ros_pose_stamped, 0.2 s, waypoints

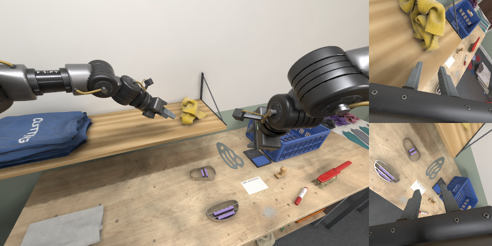R 536 -172 587, 57 4 -82, 82 -2 57, 41. L 669 127 573, 45 -56 -70, -52 -80 31, 34. Base. Head 6 34. Camera 138 9 907, 82 8 -57, 10 -100 0
right_pose: {position: {x: 0.5362, y: -0.1723, z: 0.5869}, orientation: {x: 0.676, y: 0.673, z: 0.228, w: 0.196}}
right_gripper: {position: 0.0405}
left_pose: {position: {x: 0.6689, y: 0.1270, z: 0.5735}, orientation: {x: 0.898, y: -0.206, z: 0.304, w: 0.242}}
left_gripper: {position: 0.0337}
base: {forward: 0.0000, left: 0.0000, turn_left: 0.000}
head: {pan: 0.098, tilt: 0.602}

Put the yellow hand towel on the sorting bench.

right_pose: {position: {x: 0.5362, y: -0.1722, z: 0.5869}, orientation: {x: 0.676, y: 0.673, z: 0.228, w: 0.196}}
left_pose: {position: {x: 0.6831, y: 0.1235, z: 0.5665}, orientation: {x: 0.870, y: -0.284, z: 0.316, w: 0.249}}
base: {forward: 0.0001, left: 0.0000, turn_left: 0.000}
